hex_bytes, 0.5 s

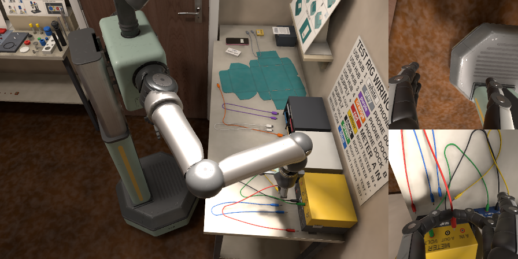R 295 956 480, 6 99 13, 4 -13 99, 0, tips 0 -10 129, 23 88 140, 0 6 131, -23 86 141. L -287 1421 1127, -1 100 0, 36 0 -93, 126, tips 0 76 145, 23 -74 147, 0 -74 147, -23 -74 147. Base. Camera 1891, -2 79 62, 100 2 0

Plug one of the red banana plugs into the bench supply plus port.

7C68AABCA7EF8107E9FFF800800800800800800800800800800800800800800800800800800000800800800800800800800800800800800800800800800
